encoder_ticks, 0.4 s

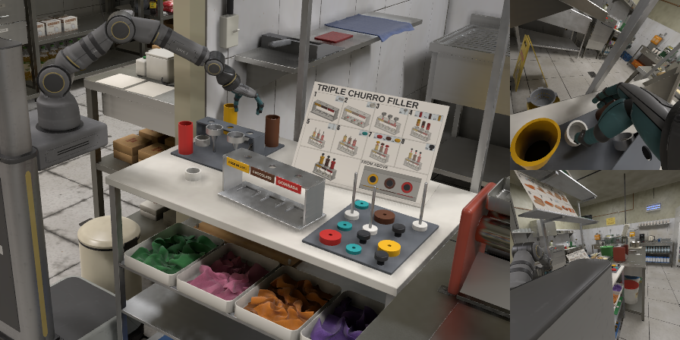R joints 46 45 0 73 18 23 3, 520 -412 112, 26 17 -95, 54 -84 0, 60, tips 13 2 105, 18 75 105, 3 75 105. Torso joints 580. Base. Camera -1279 -1720 890, 75 53 -41, 59 -81 3
2573,2561,2047,2876,2254,2315,2083,60,13,2,105,18,75,105,3,75,105,580,0,0,2048

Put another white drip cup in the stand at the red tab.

2601,2642,2088,2886,2268,2223,2039,60,13,2,105,18,75,105,3,75,105,580,0,0,2048
